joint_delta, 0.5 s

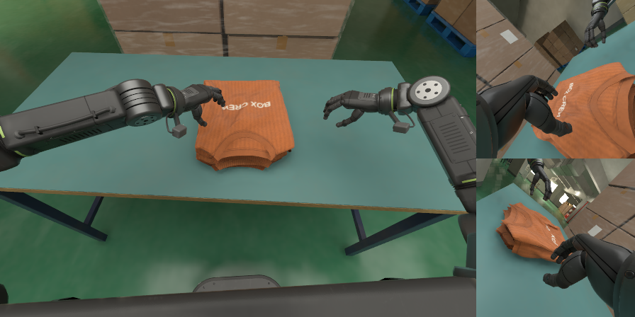R joints 28 53 -14 89 101 -69 -53, 540 -300 131, 18 30 -94, 49 80 35, 30, tips 13 18 105, 18 60 106, 3 60 105, -11 61 102, -23 63 92. L joints 78 48 -87 114 49 -33 37, 542 42 172, 28 -29 -92, -63 67 -40, 58, tips 13 -4 105, 18 -74 106, 4 -74 105, -10 -73 102, -23 -75 91. Torso joints 694. Base. Head -3 55. Camera 126 -4 553, 57 -3 -82, -5 -100 0

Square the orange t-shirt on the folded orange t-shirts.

R502502501502501498504500t500500500i500500500m500499500r500500500l500499500 L376323555581153217784485t500491500i500506500m500507500r500506500l500507501 T497 B500500500 E500499
